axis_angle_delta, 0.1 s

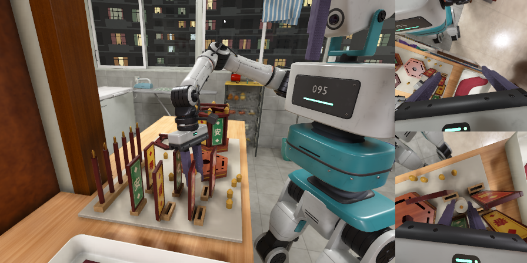R 490 -74 87, -9 14 -99, 82 57 0, 36. L 330 201 454, 0 0 -100, 0 100 0, 128. Base. Camera 645 440 442, -28 -90 -34, -95 30 1

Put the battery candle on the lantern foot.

right position: -1.8 -3.3 2.2; rotation: 0.00 0.05 1.00 5.6; gripper: 2.7
left position: 0.0 -0.1 0.0
base: 0.0 0.0 0.0
